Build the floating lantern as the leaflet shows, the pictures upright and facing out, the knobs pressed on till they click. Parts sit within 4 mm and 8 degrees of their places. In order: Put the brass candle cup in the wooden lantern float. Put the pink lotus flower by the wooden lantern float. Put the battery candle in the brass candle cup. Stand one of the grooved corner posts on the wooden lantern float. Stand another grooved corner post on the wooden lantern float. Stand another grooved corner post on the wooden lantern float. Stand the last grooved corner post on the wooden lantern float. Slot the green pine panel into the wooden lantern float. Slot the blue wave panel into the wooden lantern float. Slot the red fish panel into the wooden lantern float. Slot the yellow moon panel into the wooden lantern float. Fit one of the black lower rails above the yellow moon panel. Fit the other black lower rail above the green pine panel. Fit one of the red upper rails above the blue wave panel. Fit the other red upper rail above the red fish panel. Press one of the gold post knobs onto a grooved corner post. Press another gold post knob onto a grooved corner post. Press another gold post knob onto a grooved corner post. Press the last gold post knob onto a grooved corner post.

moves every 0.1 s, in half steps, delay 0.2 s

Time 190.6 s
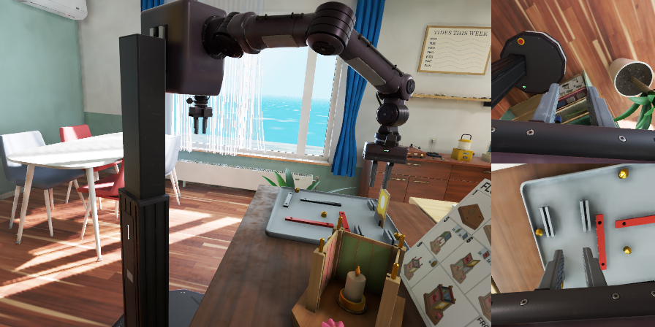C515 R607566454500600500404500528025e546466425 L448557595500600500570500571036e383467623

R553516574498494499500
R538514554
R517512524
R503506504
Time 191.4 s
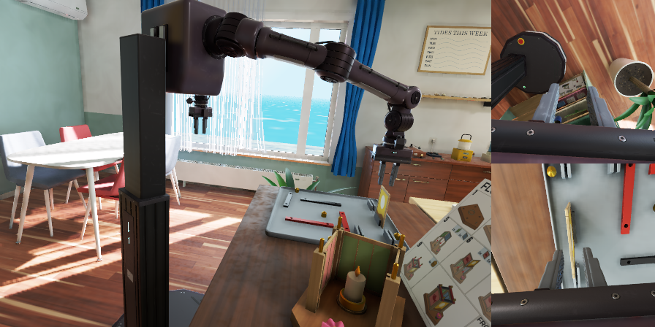C515 R625571477500600500403500523025e560478454 L448557595500600500570500571036e383467623

hold
hold
R498522495
R499548493
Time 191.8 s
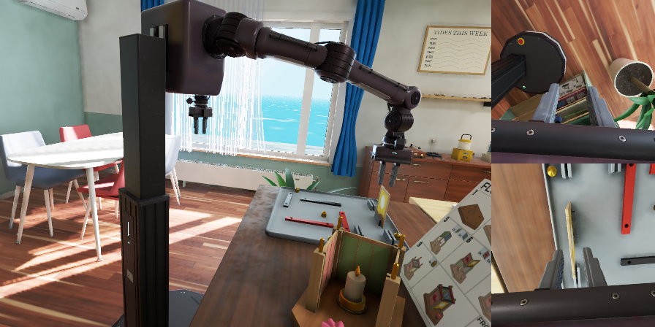C515 R625572478500600500403500523025e560479454 L448557595500600500570500571036e383467623

R499562497
R498564499
R496552500
R496536500e495522548
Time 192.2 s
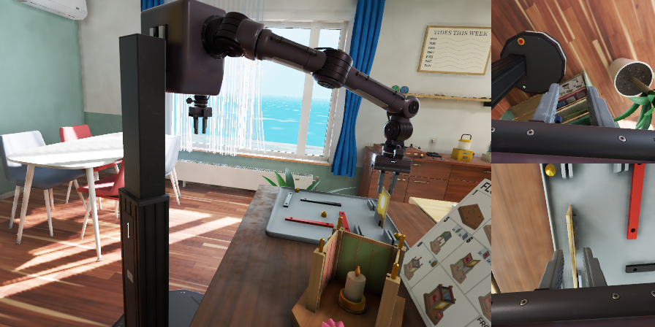C515 R626581477500600500403500523025e560483461 L448557595500600500570500571036e383467623

R496516498501500498500e498512528
Re498504513
hold
R494496499500500500476
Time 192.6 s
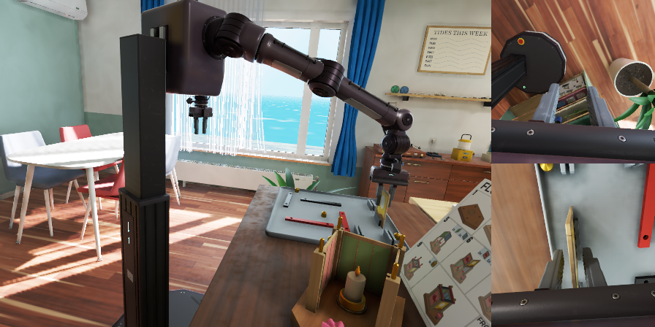C515 R627590477500600500403500523025e559488470 L448557595500600500570500571036e383467623

hold
R493496501
hold
hold
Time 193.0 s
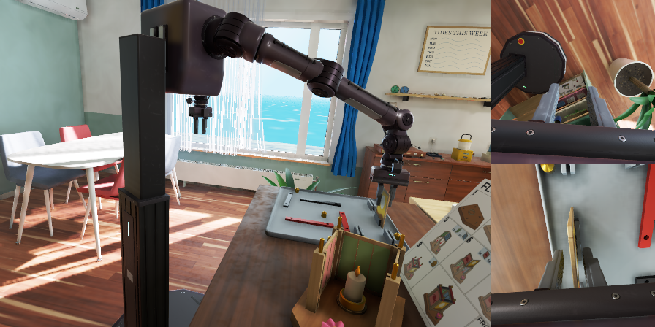C515 R627590477500600500403500523024e559488471 L448557595500600500570500571036e383467623

hold
hold
hold
hold
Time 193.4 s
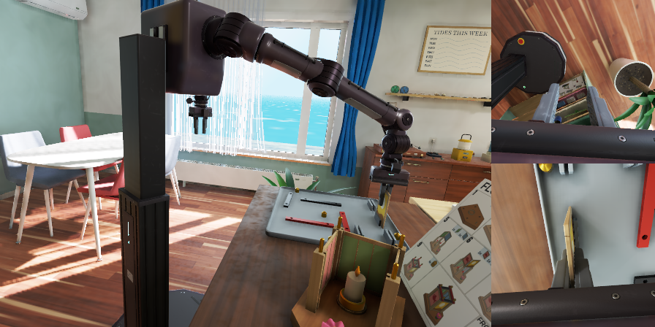C515 R626590477499600500403499523004e559488470 L448557595500600500570500571036e383467623

hold
R496470500
R492444494
R475434468500492500500e492468401
R460434445500484500500e477468387
R450438425502480501500e466460386
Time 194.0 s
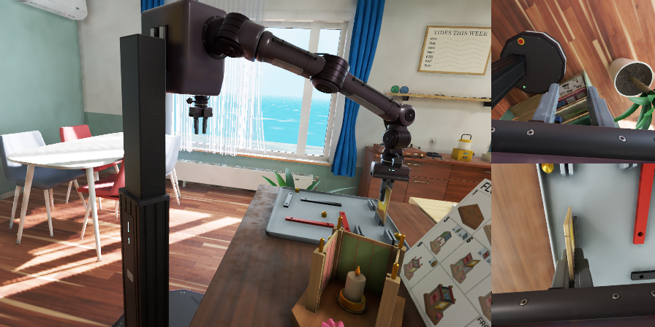C515 R626584477500600500403500523004e560484461 L448557595500600500570500571036e383467623

R439448409502474501500
R435454400500470500500
R431458398500470500500
R431458398501470503500
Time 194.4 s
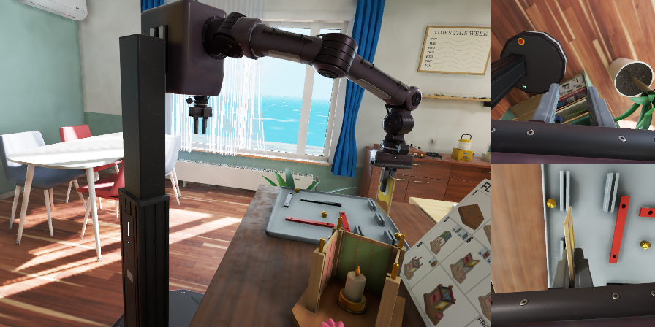C515 R616571460501600500400501507004e552474435 L448557595500600500570500571036e383467623

R433458399501468503500
R434458397500466500500
R432458396500466500500
R432458396500466500500
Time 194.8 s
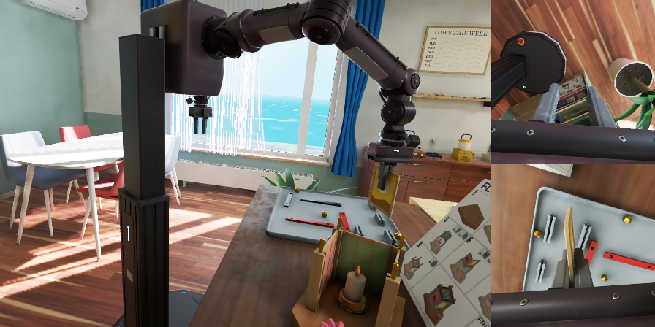C515 R600561435500600500402500480004e536452415 L448557595500600500570500571036e383467623

R432458396500466500500
R434456397500468500500
R435458396500468500500e446448492
R433462395500468500500e452458495
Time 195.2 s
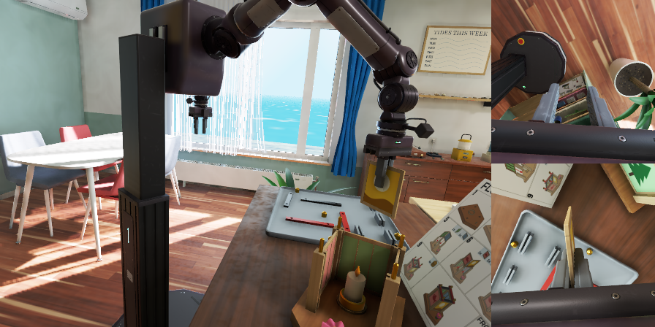C515 R586552412501600500411500455004e522437411 L448557595500600500570500571036e383467623

R433468395500468500500e459464498
R431476394499468502500e471474501
R432484392500470500500
R432494392500472500500
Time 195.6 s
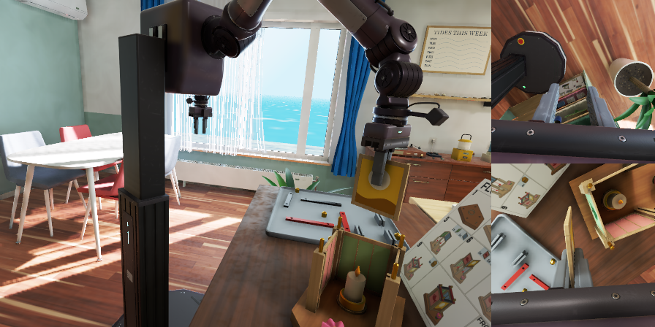C515 R573545392500600500422500437004e514430410 L448557595500600500570500571036e383467623

R429502393500472500500
R438506404498476499500
R452508424498486499500
R468506451500492500500
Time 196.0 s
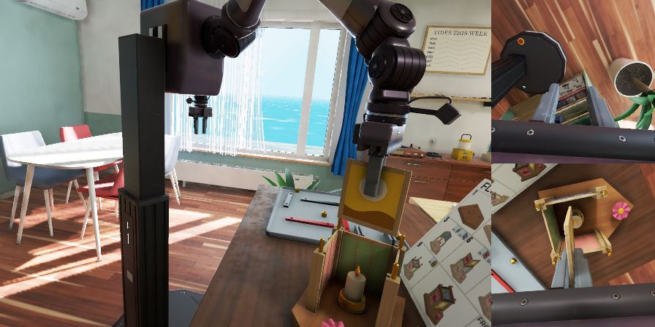C515 R557544365500600500440500420004e510429409 L448557595500600500570500571036e383467623

R484506481
L497500501
R497500501
hold
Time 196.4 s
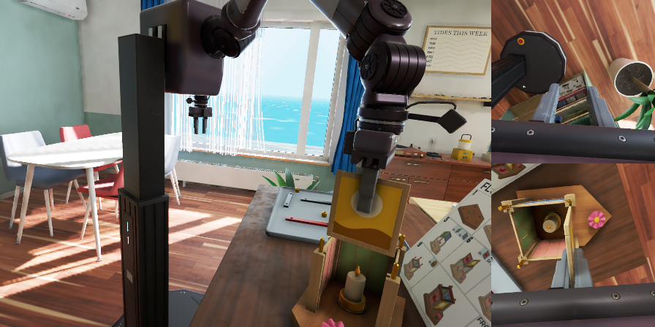C515 R552546356500600501445501416004e510432408 L448557595500600500570500571036e383467623

hold
hold
R496500500
R496506500
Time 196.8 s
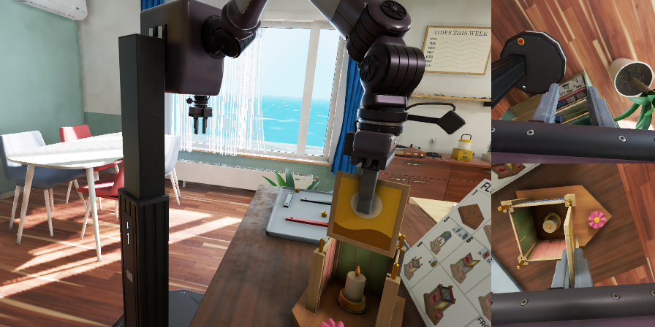C515 R552546356500600500445500417004e510432408 L448557595500600500570500571036e383467623

R497508501
R497510501
R497510501
R498510499500500500500
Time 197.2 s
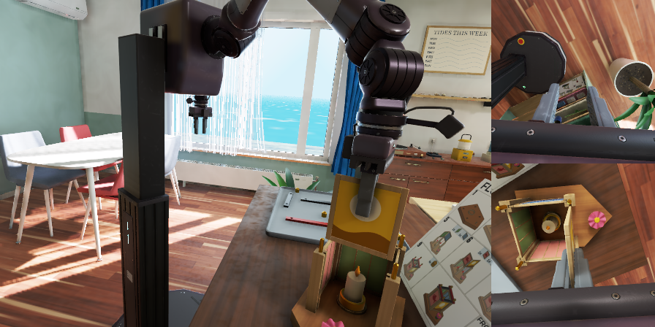C515 R551548356500600500445500417004e511433408 L448557595500600500570500571036e383467623

R498508499
R497508501
R496508500
R496510500
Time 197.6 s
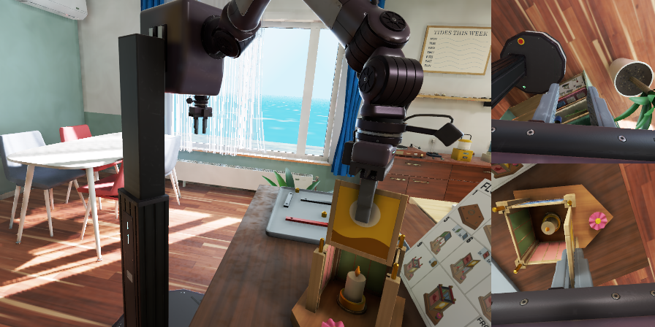C515 R552550356500600500445500417004e511434407 L448557595500600500570500571036e383467623

R497510501
R497510501
R496508498
R496508498
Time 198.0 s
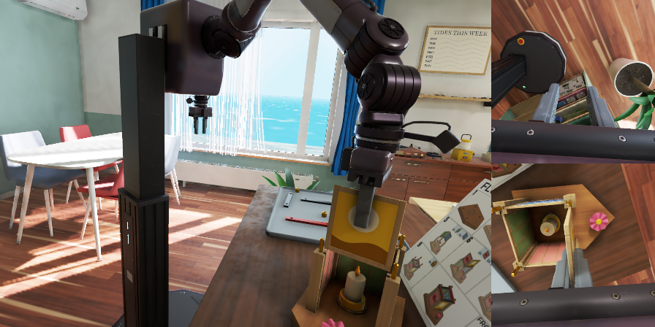C515 R551553356500600500445500417004e512436407 L448557595500600500570500571036e383467623

R497510501
R497510501
R497508501
R497508501
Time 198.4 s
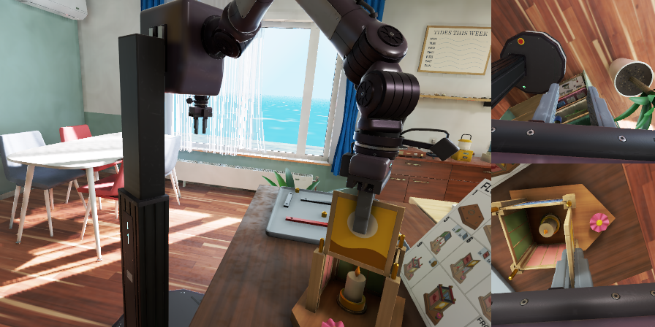C515 R552555356500600500445500417004e512437406 L448557595500600500570500571036e383467623

R497506501
hold
R496500498
hold
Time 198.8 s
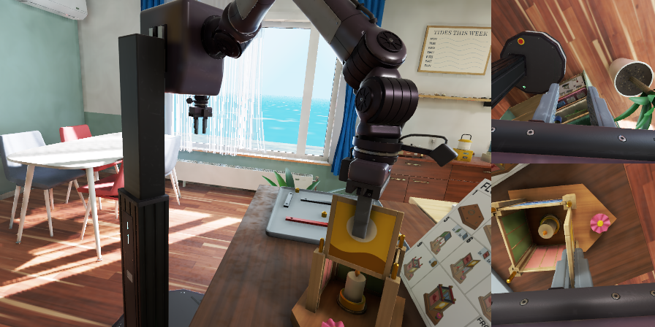C515 R552557356500600500445500417004e513439406 L448557595500600500570500571036e383467623

hold
R497524501
R497552501
R498566499
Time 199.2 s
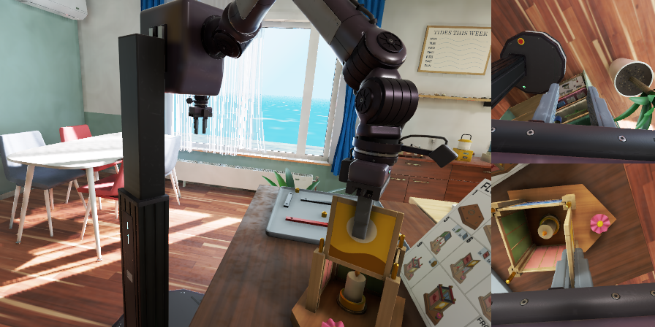C515 R551559356500600501445500417004e514441406 L448557595500600500570500571036e383467623

R498570499
R497566501
R498558499e497556492
R499544497e475566483
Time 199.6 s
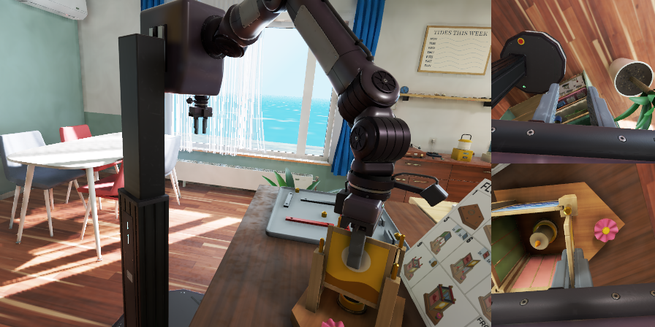C515 R552573356500600501445500417004e516450405 L448557595500600500570500571036e384467623

R496534498e463572485
R493528501e471564491
R496524503e483550498
R496514503e492534498
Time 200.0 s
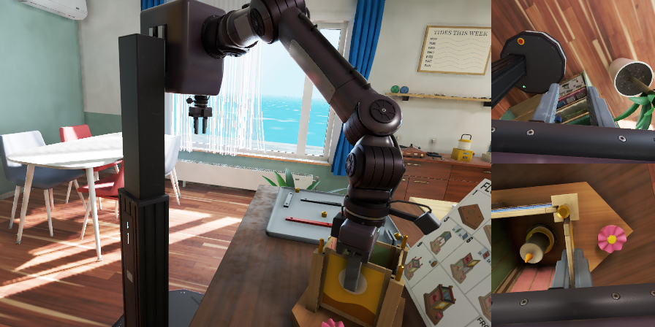C515 R552583356500600501445501417004e512464402 L447557595500600500570500571036e383467623

hold
R497500501
hold
hold
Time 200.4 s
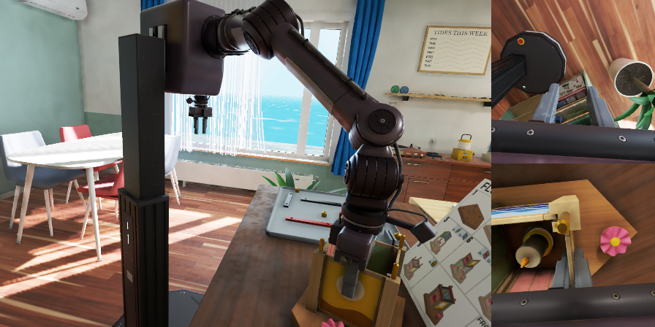C515 R552586356500600500445500417004e509471401 L448557595500600500570500571036e383467623

R497498501
R497496501502500501514
hold
R497496501500500500500
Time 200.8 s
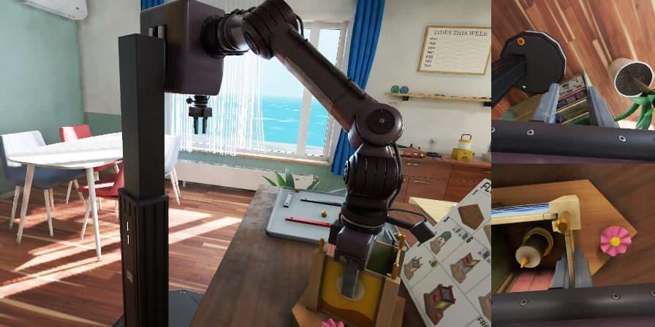C515 R551586356500600500445500417004e509471402 L448557595500600500570500571036e384467623

hold
R496498500
hold
hold
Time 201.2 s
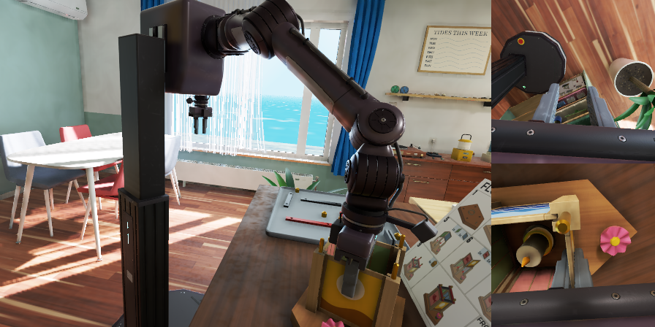C515 R551585356500600501445500417006e510471402 L448557595500600500570500571036e383467623

hold
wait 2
R497478501
R497454501500502500510
R494424508500508500500
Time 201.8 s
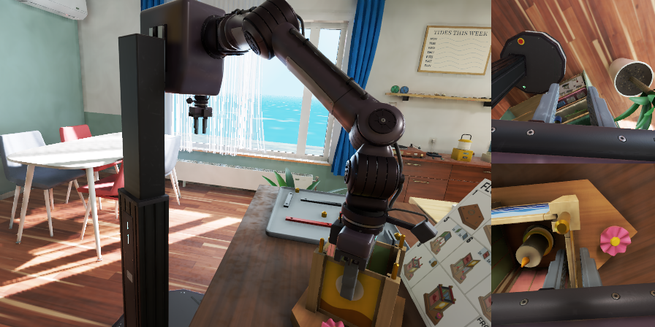C515 R551586356500600501445500417018e510471402 L448557595500600500570500571036e383467623

R491404523500514500500
R487406551500520500500
R482424580500522500500e419452494
R479456603501522498500
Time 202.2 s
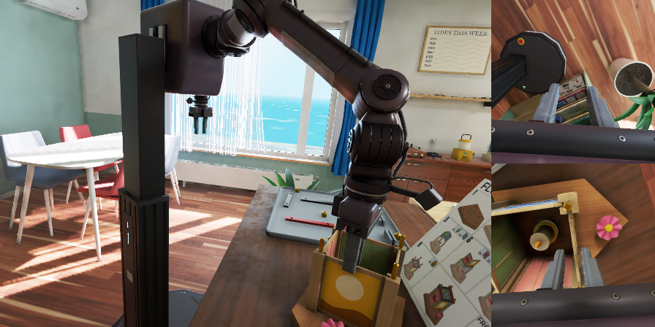C515 R551570358499600500440500420028e503459399 L448557595500600500570500571036e383467623

R479484614503524499500e444478502
R479500618502526501500e477464507
R479508618500526500500e499450511
R482514620500526500500e521446512
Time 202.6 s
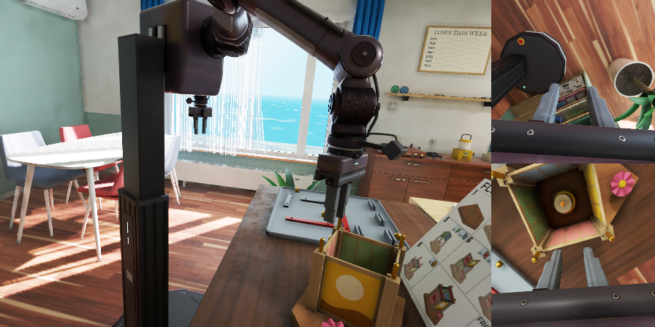C515 R546560382500600500425500433028e486448399 L447557595500600500570500571036e384467623

R483518618502528501500e540452513
R484522617503528499500e542476509
R487524616503528499500e533510500
R489526615502528501500e532532493
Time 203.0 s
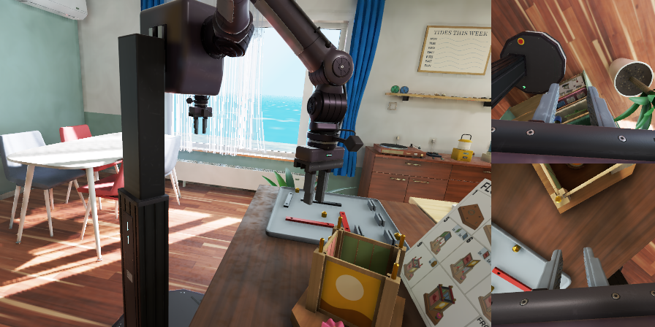C515 R544562406500600499415499448028e491440402 L448557595500600500570500571036e384467623

R493528616500528500500
R498528615500528500500
R500528615500528500500
R500528615500528500500
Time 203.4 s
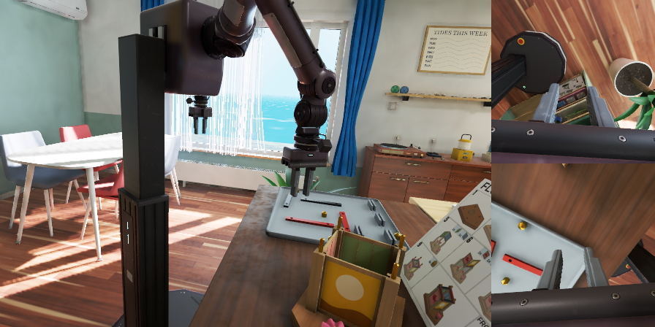C515 R542569435500600500405500470028e504447401 L447557595500600500570500571036e383467623

R503528614500526500500
R505528614500526500500
R507526614501528498500
R508526613501526498500
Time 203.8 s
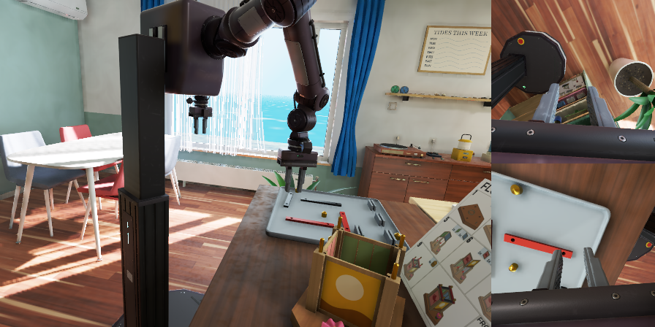C515 R542575457500600500401500487028e521456406 L448557595500600500570500571036e384467623

R512528614500526500500
R515526616500524500500e595538612
R516526614500524500500e580532620
R517528612500522500500
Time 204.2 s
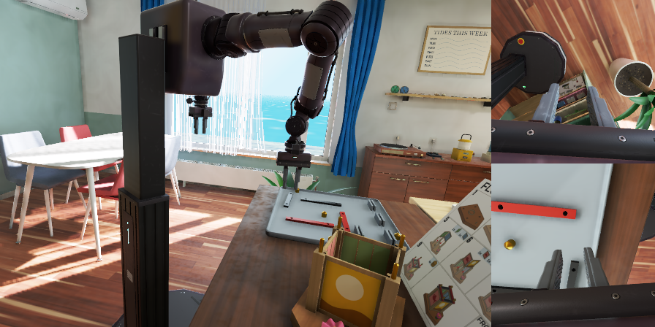C515 R545582483500600500400500508028e545466423 L448557595500600500570500571036e383467623

R513528606500520500500
R510528585503514499500
R508526557503508499500
R505518527
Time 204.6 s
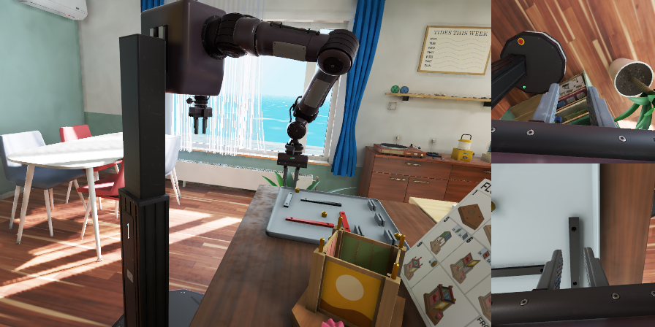C515 R549588508500600499403500524028e559474449 L448557595500600500570500571036e383467623

R501508507
hold
R499500497500500500500
hold
